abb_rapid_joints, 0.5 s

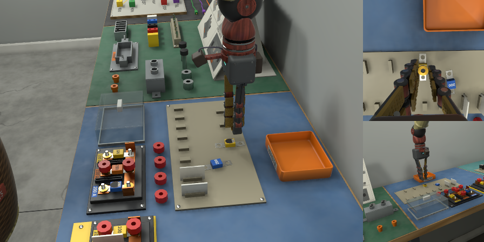R joints -18 37 29 68 0 46 4, 689 216 69, 1 0 -100, 25 -97 0, 18. Torso joints 302. Camera 696 -511 583, -15 81 -57, 99 15 -4
MoveAbsJ [-18.2,36.9,28.8,67.9,-0.3,45.6,3.9], vmax, fine, tool0;
g_MoveTo 17.7;
Set_torso [301.8];

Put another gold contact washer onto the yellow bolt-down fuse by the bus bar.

MoveAbsJ [-18.2,25.1,34.5,81.4,-0.2,38.8,-34.8], vmax, fine, tool0;
g_MoveTo 14.9;
